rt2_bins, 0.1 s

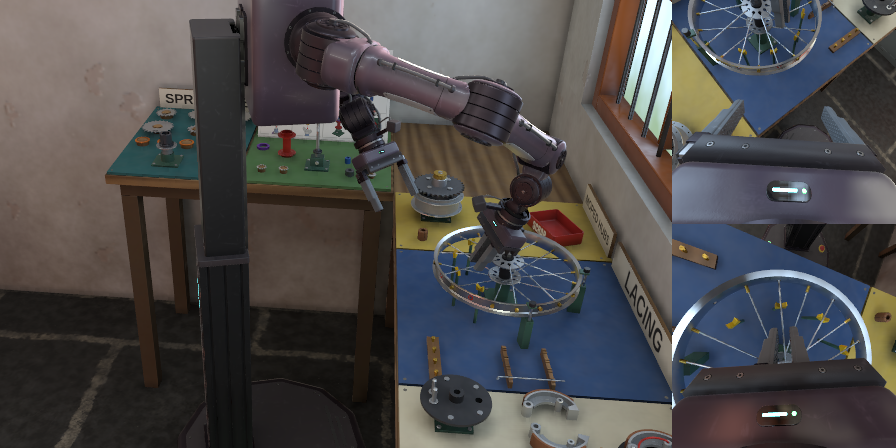R 416 -238 112, -33 19 -92, -7 97 23, 15. L 283 -49 176, 34 -56 -76, -86 -52 0, 110. Base. Camera -196 -1453 952, 21 84 -50, 98 -22 4

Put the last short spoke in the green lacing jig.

0 127 125 137 122 126 115 220 128 128 128 128 128 128 0 128 128 128
